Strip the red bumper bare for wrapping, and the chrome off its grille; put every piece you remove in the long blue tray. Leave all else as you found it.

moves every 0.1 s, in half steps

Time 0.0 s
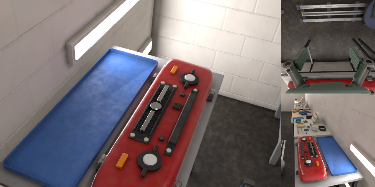C539 R694703461500600500464500407096e684651438

hold
B500498502
B500493506
B500486513
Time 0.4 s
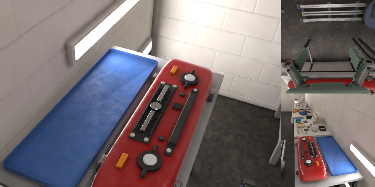C539 R693703463500600500465500406096e683651440

B500478521
B499470528
B498462534
B497456539
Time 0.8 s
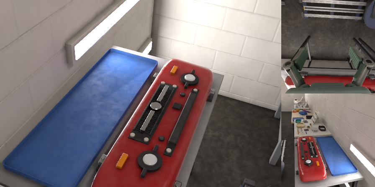C539 R685703477500600500471500404096e676651454

B495450545
B493444550
B491439554
B488435557
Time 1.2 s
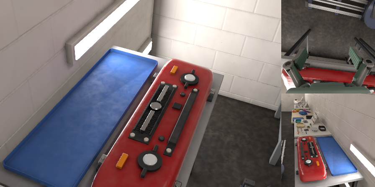C539 R666703507500600500487500401096e663651479

B484432560
B480430563
B477429564
B473429565
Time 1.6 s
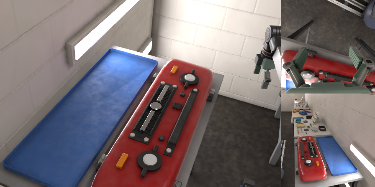C539 R644703536500600500505500400096e646651508

B470430564
B467433564
B466437562
B465442559
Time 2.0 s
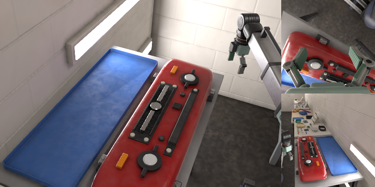C539 R623703559500600500523500403096e628651533

B464447555
B465452552
B467458547
B469464542
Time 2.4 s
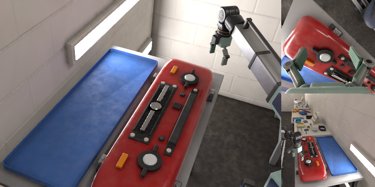C539 R606703574500600500536500407096e615651549

B473470536
B477476530
B481482524
B487488517
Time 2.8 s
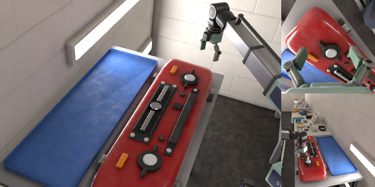C539 R598703579500600500544500410096e607651556

B492493510
hold
hold
hold
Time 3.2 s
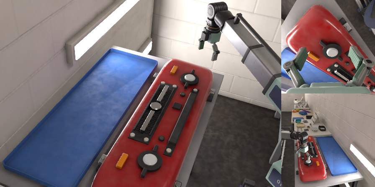C539 R596703580500600500545500411096e606651557

hold
hold
R477500479500486500460
R450498456500474500460
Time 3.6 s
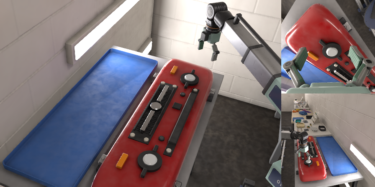C539 R595703579500600500548500412096e606651557

R423498429500462500460
R407498415500458500500
R398498408500458500460
R395500404500458500470
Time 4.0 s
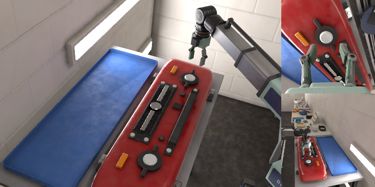C539 R580703565500600500567500425054e594651546

R393500403500458500500
R395502402500456500500
R395504404498456500500
R395508404498458502500
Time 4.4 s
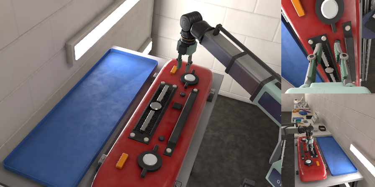C539 R563703549501600500583500444030e579651531

R395512404498458502500
R398518408500460502500
R416524422500470500500
R436530444
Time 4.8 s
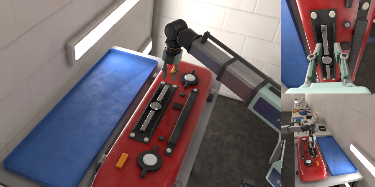C539 R547706535500600501592500462030e565653519

R464524466
hold
hold
hold
hold
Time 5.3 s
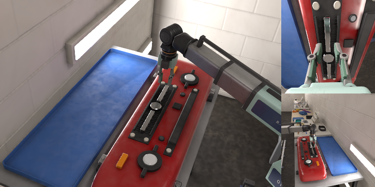C539 R544709532500600500593500463030e561656515

R500542500
R498580500
R498596500
R498582500
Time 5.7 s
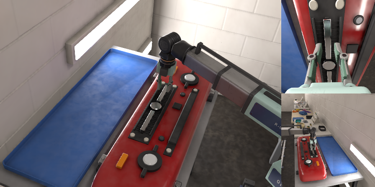C539 R543720532500600500593500463030e561664515

R500554500
R500534500500502502500
R500518500
hold
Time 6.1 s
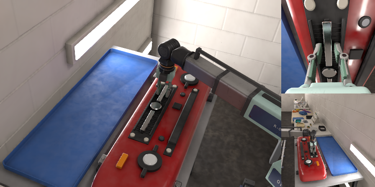C539 R543725532500600500593500462030e561670515

R500502500500500500500
R500502500500500500470
hold
hold
hold
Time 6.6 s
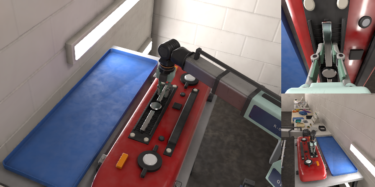C539 R543726532500600500593500462019e561671515

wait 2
R500498500
R500490500
R500480500
R500466500
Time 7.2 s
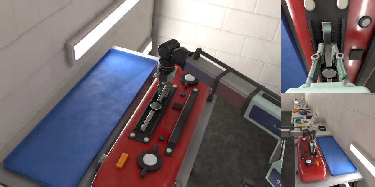C539 R543725532500600500593500462017e562670515

R500456500
R500468500
hold
hold
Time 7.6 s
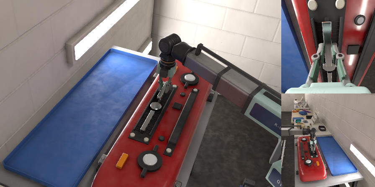C539 R543719532500600500593500462017e561665515

hold
hold
R477494513
R455492526
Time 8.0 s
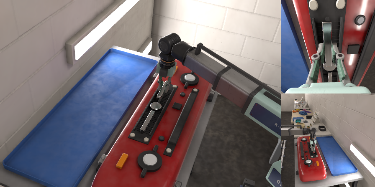C539 R542719533500600500593500462017e561665515

R425502544
R408520554
R399538559
R395548560
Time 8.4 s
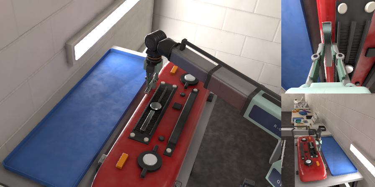C539 R530721540500600500593500462017e548666523

R397554559
R396556557
R398560557
R400562557
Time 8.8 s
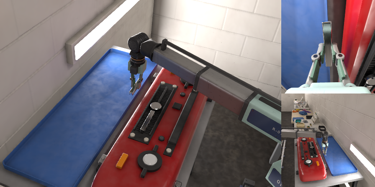C539 R511731551500600500593500462017e531674533

R400564557
R404566554
R417562547
R436556536
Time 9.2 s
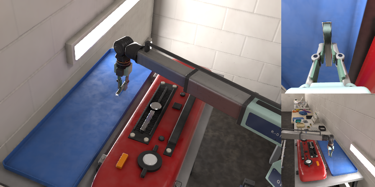C539 R496742559500600500593500462017e516683543

R461546523
R481534510
R494522503
R500512500500500500513
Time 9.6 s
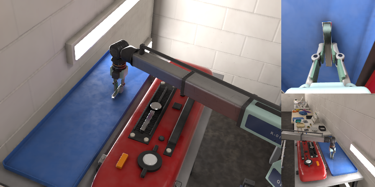C539 R492747562500600500593500462017e511689545

R500506500
hold
hold
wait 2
R502472498
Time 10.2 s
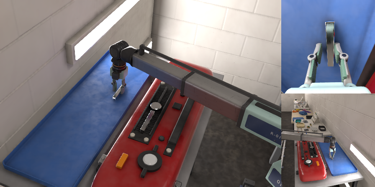C539 R492748562500600500593500462030e511690545

R507446491
R528426466
R549424441500500500531
R566428419
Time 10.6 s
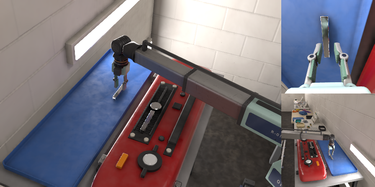C539 R495738558500600500593500462030e515681541

R573432410
R577438406
R577442406
R579446403
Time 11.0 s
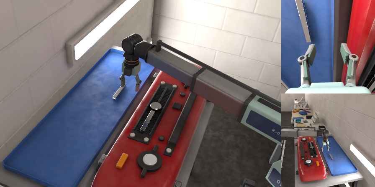C539 R506729545500600500593500462061e527672527

R581448403
R582452401
R582456401
R582462399
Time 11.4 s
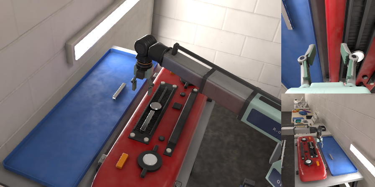C539 R521719527500600500593501462061e541665511

R580472401
R568492417
R553512437
R531518462
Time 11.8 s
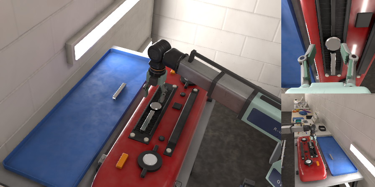C539 R533717512500600500593501462061e553663497

hold
hold
hold
hold
R500518500
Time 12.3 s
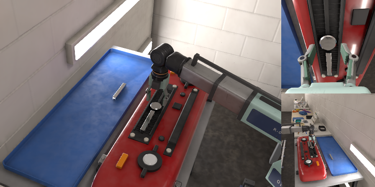C539 R534718510500600500593500462061e554664495

R500532500500498500500
R500540500
R500532500
R500520500
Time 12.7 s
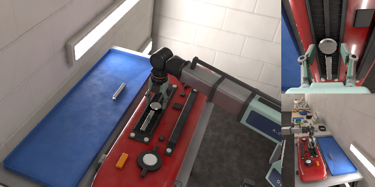C539 R534723510500600500593500463061e555669495

hold
hold
R500500500500500500471
hold
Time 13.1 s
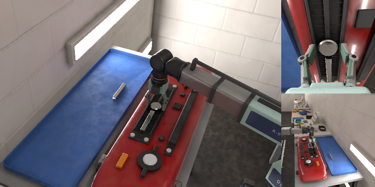C539 R534725510500600500593500463061e555670495

hold
hold
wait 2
R500498500
R500492500
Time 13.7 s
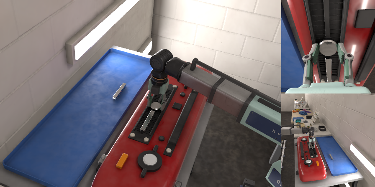C539 R534725510500600500593500463046e555670495

R500482500
R500466500
R500460500
R500468500
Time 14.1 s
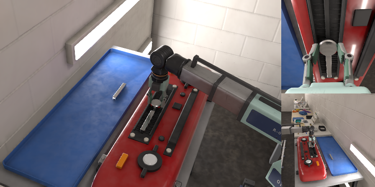C539 R534720510500600500593500463046e555666495

hold
hold
hold
hold
R473496509
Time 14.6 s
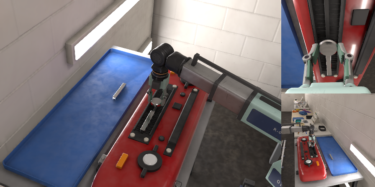C539 R534718510500600500593500463046e554664495

R442494519
R405500530
R384512537
R374528540
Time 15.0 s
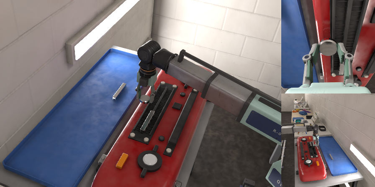C539 R522718514500600500593500463046e543664500

R372540542
R374552540
R380564539
R392578536
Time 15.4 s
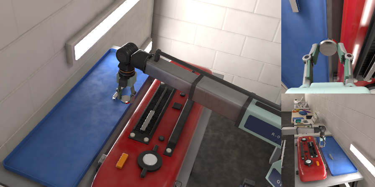C539 R500727521500600500593500463046e523670507

R405590530
R430594521
R455588514
R479568507500502500500
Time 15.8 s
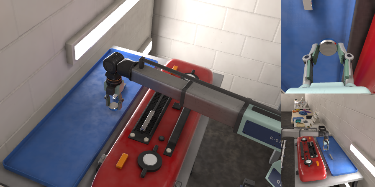C539 R488742525500600500593500463046e510683511

R492548503
R498526500
R500514500500500500514
hold
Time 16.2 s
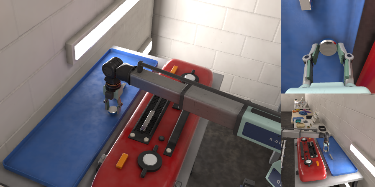C539 R488747525500600500593500462046e509689512

hold
hold
hold
hold
R500472500
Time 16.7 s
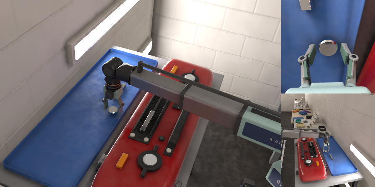C539 R488747525500600500593500463061e509689512

R503444496
R520416481
R539406461500500500469
R561410442
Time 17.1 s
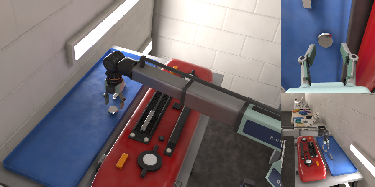C539 R490736523500600500593500463059e511679510

R574420428
R583434419
R586442415
R588450412
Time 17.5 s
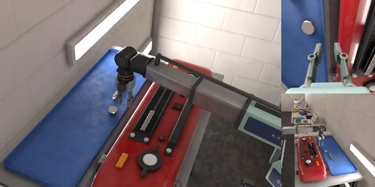C539 R501725512500600500593500462030e524669498

R589456410500498500500
R591464410
R591474410
R579492422
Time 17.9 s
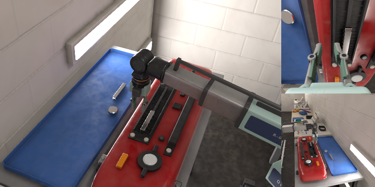C539 R516718498500600500593500463030e539664484

R563506438
R538512463
hold
hold
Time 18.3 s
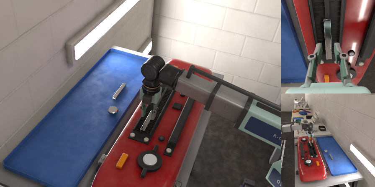C539 R525718488500600500593500463030e547665476

hold
hold
R500520500
R500536500
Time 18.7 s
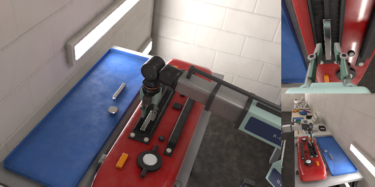C539 R526720488500600500593500463030e547665476

R500544500
R500534500
R500522500
hold
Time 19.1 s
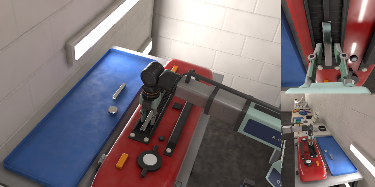C539 R526725488500600500593500463030e547670476

hold
R500500500500500500471
hold
hold
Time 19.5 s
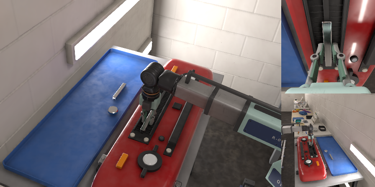C539 R526726488500600500593500463017e547671476

hold
R500498500
R500490500
R500480500
R502466500
